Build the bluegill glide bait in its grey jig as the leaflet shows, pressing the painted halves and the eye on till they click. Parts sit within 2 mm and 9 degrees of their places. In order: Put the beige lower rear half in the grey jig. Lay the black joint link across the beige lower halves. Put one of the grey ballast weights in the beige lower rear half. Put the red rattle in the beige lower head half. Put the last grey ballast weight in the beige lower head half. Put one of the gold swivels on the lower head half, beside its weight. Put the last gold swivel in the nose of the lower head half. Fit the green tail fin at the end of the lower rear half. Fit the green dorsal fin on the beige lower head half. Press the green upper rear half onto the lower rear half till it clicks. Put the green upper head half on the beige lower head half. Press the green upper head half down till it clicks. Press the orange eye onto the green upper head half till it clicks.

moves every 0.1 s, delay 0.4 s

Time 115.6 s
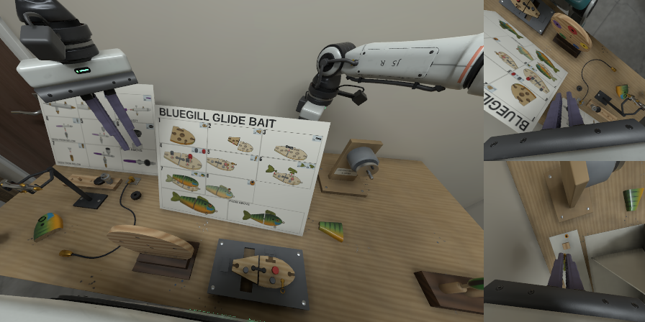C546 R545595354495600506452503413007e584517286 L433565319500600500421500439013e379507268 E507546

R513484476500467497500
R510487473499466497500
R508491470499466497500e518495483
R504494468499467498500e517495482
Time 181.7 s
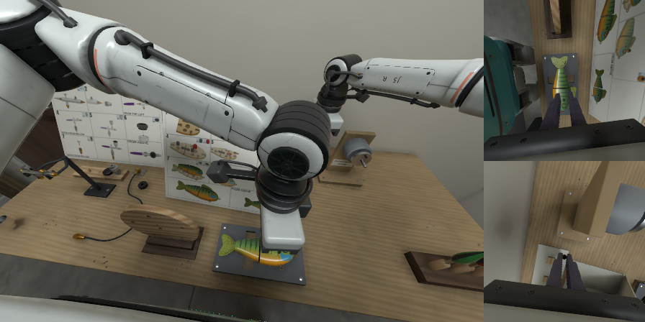C546 R555601350500600501495501400010e588525286 L508596281501600500499500600019e440513302 E507546

R486498448e517490479 L459484521500478501500e456496483
R481505449499502500500e510492485 L459484521500478501500e459496480
R476508451500502500500e505494491 L460484521500478501500e462499480
R473509452500502500500e500494497 L460484521500478501500e464502479
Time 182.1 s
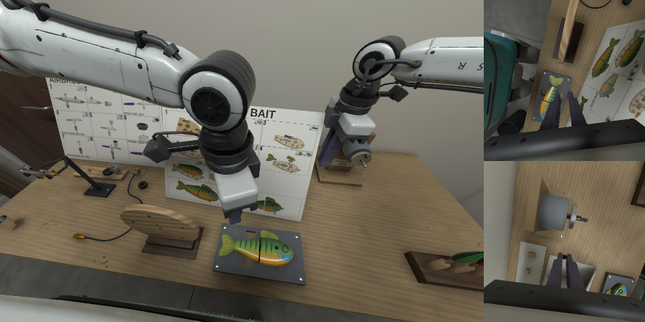C546 R556591329500600502494502400010e604515273 L490588290500600500465500594019e418509298 E507546

R470509454e494493502 L459483522500478501500e467503479
R468510456500501500500e488492507 L459483522500478501500e471503479
R467511457501501500500e482491512 L459484521500478501500e474504479
R468513459500502501500e478491515 L459484521500477501500e478505481
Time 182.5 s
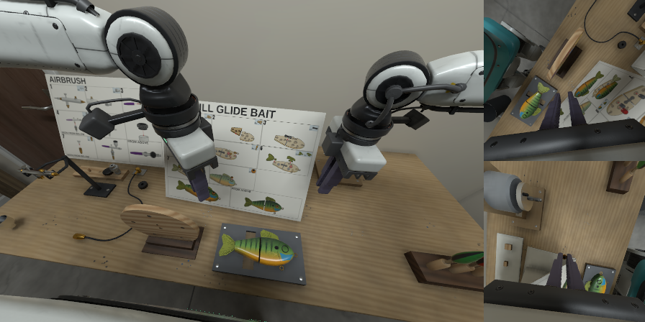C546 R547593307501600504491504400010e609511266 L472581299500600500436500577019e399509290 E507546

R474513467 L459484521501478501500e481505482
R481512476500501501500 L461484521501479501500e485504484
R488511484 L468486517500482501500
R493509491 L476490513500486501500
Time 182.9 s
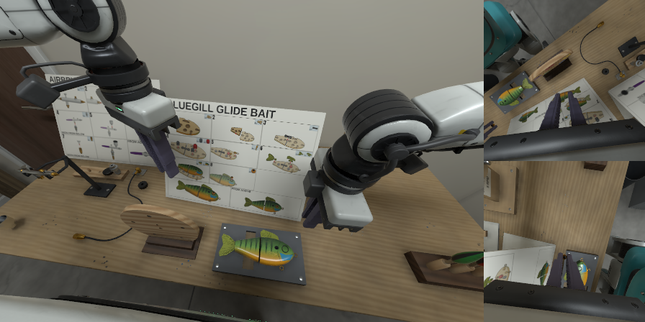C546 R533597287501600505489505401010e604507269 L453573308501600499414501551019e386511280 E507546

R497507496 L484494509500491501500
R499505499 L489496506500495501500
L494497503501497501500
L497498502501498500500
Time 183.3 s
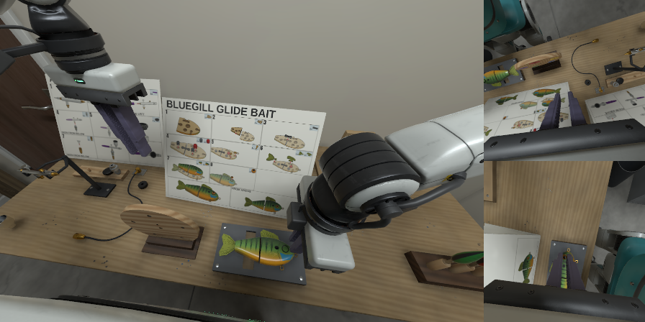C546 R526602277500600505488505401010e595505274 L438567316501600500403501523019e379513273 E507546

hold
hold
hold
R497501501499500500500
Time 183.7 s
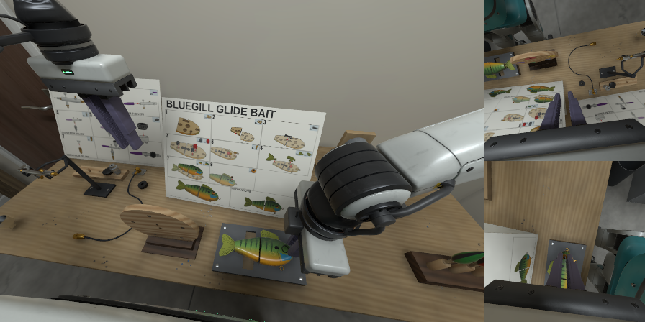C546 R526604277500600505488505401010e594506276 L434565318500600500401500515019e377514271 E507546

R493502502
R491503502498499500500
R491503502
R494503501499500500500
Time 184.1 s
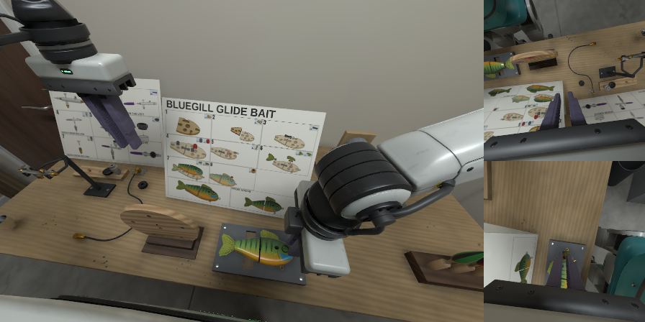C546 R526604277500600505488505401010e594506276 L433565318500600500401500514019e377514271 E507546

R498504500
R500504500
R500503500
R500502500
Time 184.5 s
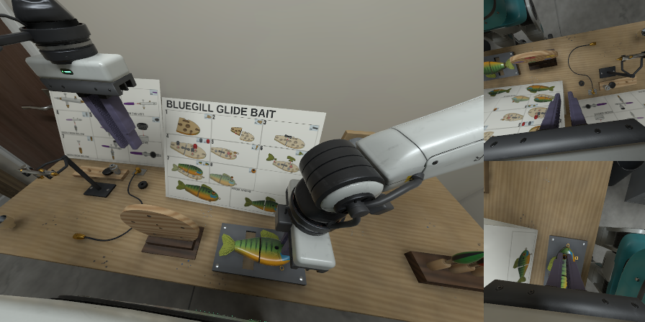C546 R522605278500600502489502401010e591507278 L433565318500600500401500515019e377514271 E507546

R501502500
R501502500
R500502500
R500502500
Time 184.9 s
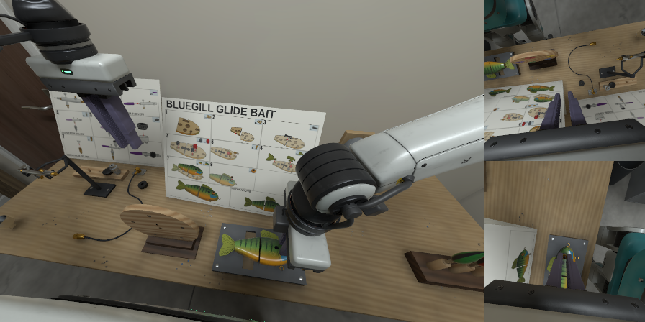C546 R522607278500600502488502401010e590508279 L433565318500600500401500515019e377514271 E507546

hold
hold
hold
hold
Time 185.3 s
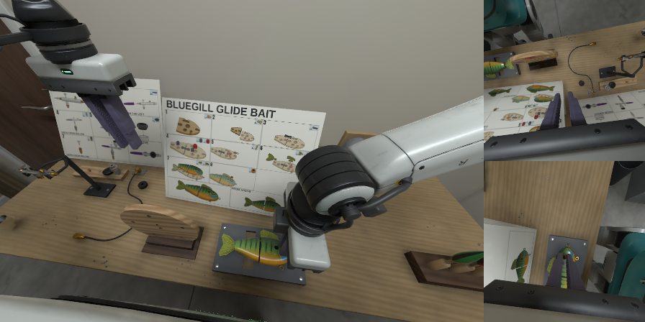C546 R522607278500600502488502401010e589508279 L433565318500600500401500515019e377514271 E507546

R500503500
hold
R500504500
R500505499
hold
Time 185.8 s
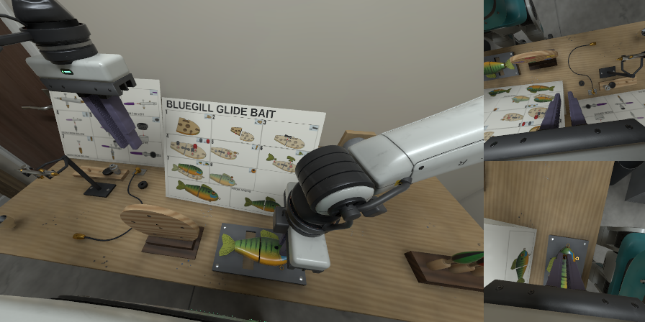C546 R522608278500600502488502401010e589508280 L433565318500600500401500515019e377514271 E507546

R500504499
hold
hold
R500503499
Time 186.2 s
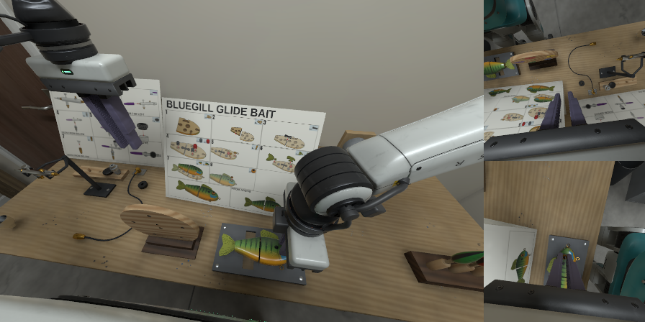C546 R522608278501600503488503401010e589509280 L433565318500600500401500515019e377514271 E507546

R500502499
R500501499
R500500499500500500510
R500500500500500500506
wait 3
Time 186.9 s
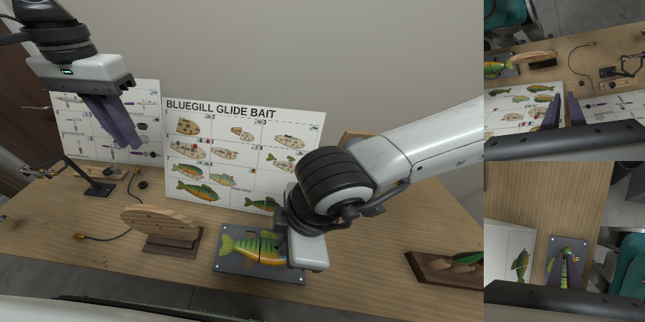C546 R522608278500600502488502401010e589509280 L433565318500600500401500515019e377514271 E507546

hold
hold
hold
R500498500
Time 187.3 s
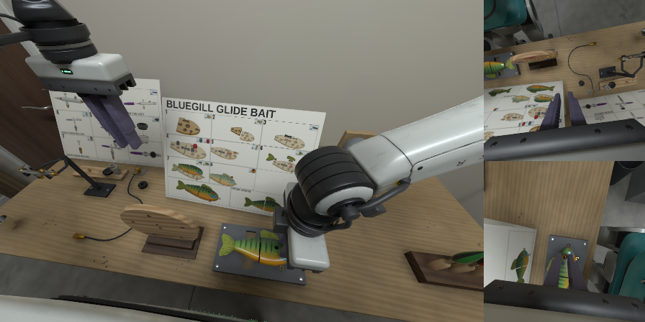C546 R522608278500600502488502401016e589509280 L433565318500600500401500515019e377514271 E507546

R500495500
R500490500
R501486500500500500540
R503479500500500500540
R509473500499500500540
R526476501499500500540e531494475
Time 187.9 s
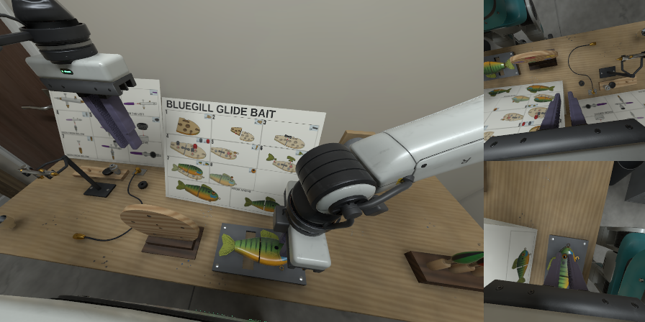C546 R522606278501600502488502401016e590508279 L433565318500600500401500515019e377514271 E507546

R543483502499500500540e545502465
R551487503499500500527e550511459
R551489503e545516458
R543492502499500499500e535515463
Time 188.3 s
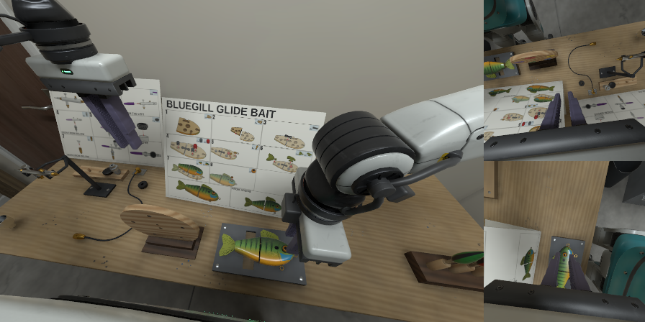C546 R525596278500600502488502401033e594505275 L433565318500600500401500515019e377514271 E507546

R533494502e523512472
R522496502e514508482
R514497501e508505489
R509498501e504502494
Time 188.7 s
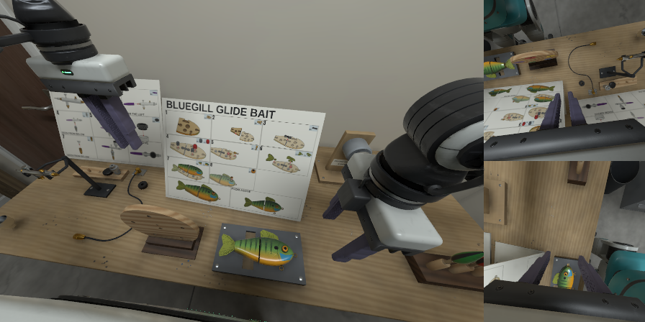C546 R546591279499600501488501401071e615509257 L433565318500600500401500515019e377514271 E507546

R505499501
hold
hold
hold
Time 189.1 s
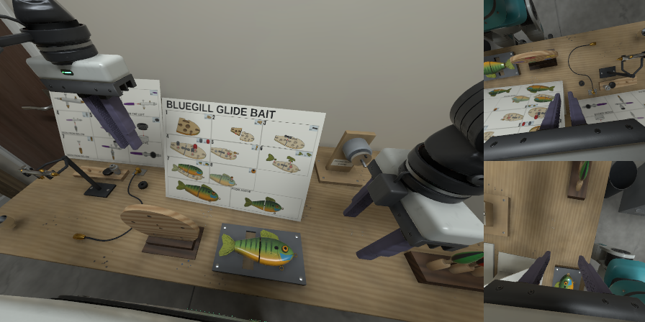C546 R555589280500600500488500401071e623514248 L433565318500600500401500515019e377514271 E507546

hold
hold
hold
hold
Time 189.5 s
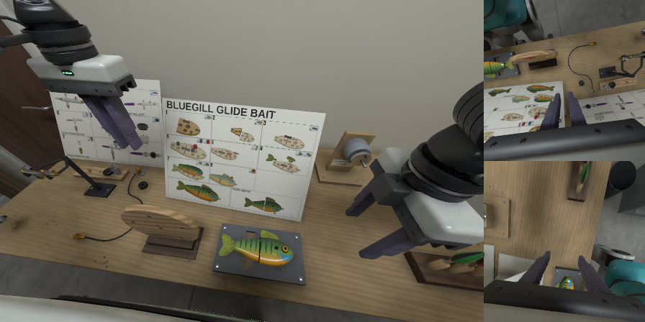C546 R556589280500600500488500401071e623514247 L433565318500600500401500515019e377514271 E507546

hold
hold
hold
hold
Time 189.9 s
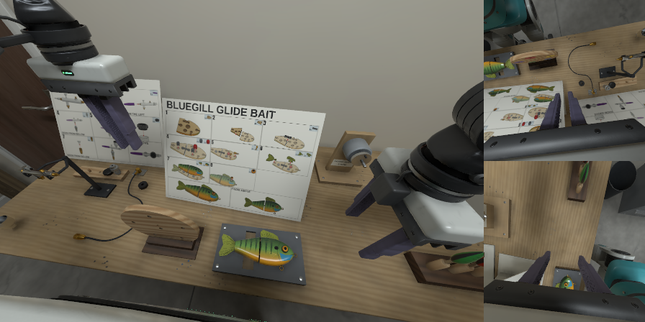C546 R556589280500600500488500401071e623514247 L433565318500600500401500515019e377514271 E507546

done
